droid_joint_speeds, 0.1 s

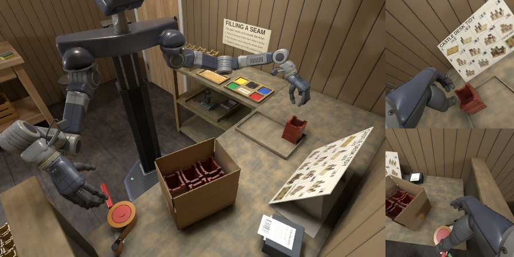R joints 32 64 -15 74 53 -107 14, 572 -259 303, -17 49 -86, 99 9 -14, 96, tips 15 -12 123, 21 106 124, 4 107 125, -13 107 122, -29 105 102. L joints 81 71 -51 56 69 -65 -23, 488 676 224, 16 4 -99, -95 -28 -17, 16, tips 15 -31 124, 24 -62 125, 6 -62 125, -10 -40 66, -22 -39 59. Torso joints 611. Base. Camera 1048 -147 862, -67 31 -67, 44 90 -3

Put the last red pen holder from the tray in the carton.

[0.00, 0.00, 0.00, 0.00, 0.00, 0.00, 0.00, 0.00, 0.000, 0.000, 0.000, 0.000, 0.000, 0.000, 0.000, 0.000, 0.000, 0.000, 0.000, 0.000, 0.000, 0.000, 0.000, 0.02, -0.17, -0.02, 0.01, -0.05, 0.11, -0.09, 0.82, 0.000, 0.000, 0.000, 0.000, 0.000, 0.000, 0.000, 0.000, 0.000, 0.000, 0.000, 0.000, 0.000, 0.000, 0.000, -0.001, 0.000, 0.000, 0.00]
